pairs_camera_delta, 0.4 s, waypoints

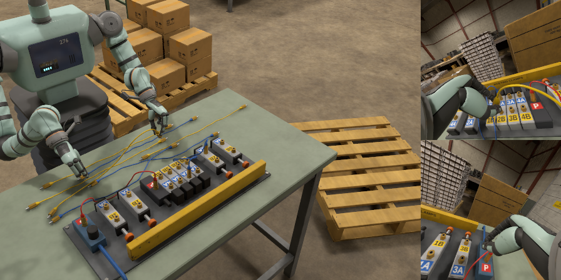R -379 103 1201, 41 74 53, 33 42 -85, 0, tips 13 34 104, 14 46 105, 6 37 62. L -179 -27 1372, -4 97 23, -91 -13 39, 3, tips 13 -27 104, 13 -49 106, 5 -38 53. Base. Camera 1036, 2 -78 -63

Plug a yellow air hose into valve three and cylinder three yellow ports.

R: position x=+46 y=+22 z=-23 rotation rx=+7.4 ry=+6.5 rz=-3.0 thumb thumb_x=+1 thumb_y=+12 thumb_z=-3 index index_x=+2 index_y=-12 index_z=-3 middle middle_x=+0 middle_y=+0 middle_z=-1 | L: position x=+22 y=+25 z=-21 rotation rx=-5.9 ry=-8.3 rz=+0.9 grip=-3 thumb thumb_x=+1 thumb_y=-15 thumb_z=-5 index index_x=+2 index_y=+15 index_z=-6 middle middle_x=+0 middle_y=+0 middle_z=+0 | base forward=+0 left=+0 turn_left=+0.0
